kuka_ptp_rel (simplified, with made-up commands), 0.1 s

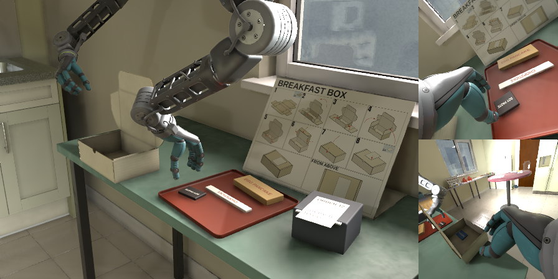R joints -61 48 17 105 118 -60 -61, 138 -339 1004, -38 58 -72, 83 56 1, 37, tips 15 21 125, 24 72 125, 6 72 125, -10 40 66. L joints -14 46 -61 108 49 -72 -115, 16 180 868, -1 -1 -100, 96 27 -1, 58, tips 15 -10 125, 21 -84 126, 4 -83 125, -13 -84 122. Torso joints 623. Base. Camera 507 1123 1330, -48 -81 -33, -86 51 0

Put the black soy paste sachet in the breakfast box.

R: PTP_REL {A1 0.04, A2 -0.01, A3 -0.06, A4 0.01, A5 -0.02, A6 0.03, A7 0.01}
R: GRIP(36.5)
L: PTP_REL {A1 -0.26, A2 0.77, A3 0.15, A4 -0.34, A5 0.47, A6 0.78, A7 -0.80}
L: GRIP(58.2)
